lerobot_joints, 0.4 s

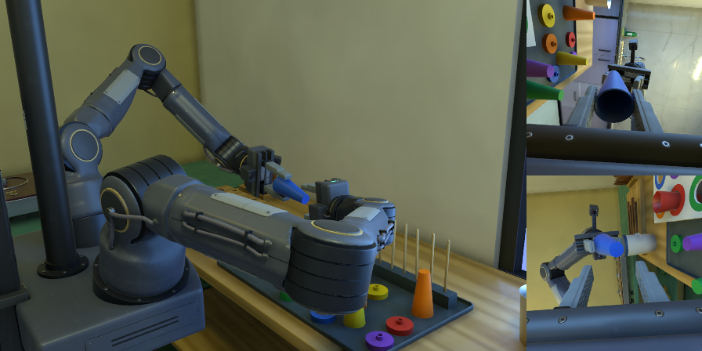R joints 76 73 72 109 -7 45 -10, 435 -145 1015, 19 97 -13, -1 -13 -99, 52. L joints 21 55 25 103 58 49 -54, 459 -32 1018, 0 -99 -16, 0 -16 99, 42. Torso joints 574. Base. Camera -244 -947 1380, 55 78 -28, 81 -58 -4
{"right_j1.pos": 76.5, "right_j2.pos": 73.4, "right_j3.pos": 72.2, "right_j4.pos": 109.4, "right_j5.pos": -6.7, "right_j6.pos": 45.0, "right_j7.pos": -9.5, "right_grip.pos": 47, "left_j1.pos": 20.9, "left_j2.pos": 54.8, "left_j3.pos": 25.4, "left_j4.pos": 103.2, "left_j5.pos": 58.2, "left_j6.pos": 49.1, "left_j7.pos": -53.6, "left_grip.pos": 38, "t1.pos": 573.8, "forward.pos": 0.0, "left.pos": 0.0, "turn_left.pos": 0.0}

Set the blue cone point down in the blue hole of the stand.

{"right_j1.pos": 68.1, "right_j2.pos": 59.9, "right_j3.pos": 67.6, "right_j4.pos": 111.0, "right_j5.pos": -12.7, "right_j6.pos": 40.1, "right_j7.pos": -0.4, "right_grip.pos": 47, "left_j1.pos": 9.1, "left_j2.pos": 47.1, "left_j3.pos": 14.2, "left_j4.pos": 97.4, "left_j5.pos": 48.0, "left_j6.pos": 47.1, "left_j7.pos": -36.7, "left_grip.pos": 34, "t1.pos": 572.6, "forward.pos": 0.0, "left.pos": 0.0, "turn_left.pos": 0.0}
